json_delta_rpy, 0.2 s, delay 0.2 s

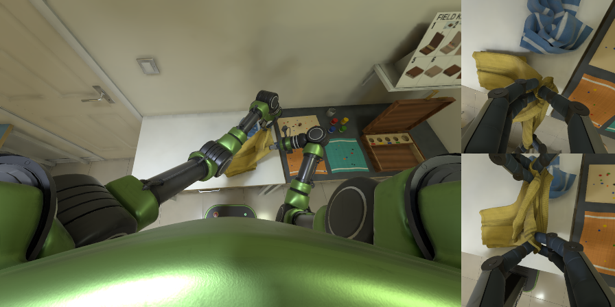R 462 -240 1022, 36 21 -91, 31 -95 -10, 0, tips 0 -11 143, 12 2 146, -12 4 145. L 582 -202 1022, -3 10 -99, 31 -95 -10, 0, tips 0 7 144, 12 -8 146, -12 -6 147. Base. Head 0 66. Camera 94 -2 1760, 40 0 -91, 0 -100 0

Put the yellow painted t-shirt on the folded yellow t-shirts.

{"right": {"position": {"x": -1.9, "y": 0.3, "z": -9.4}, "rotation": {"roll": -1.5, "pitch": 0.2, "yaw": 0.0}}, "left": {"position": {"x": -2.1, "y": 0.4, "z": -9.5}, "rotation": {"roll": -1.7, "pitch": -0.2, "yaw": 0.0}}}
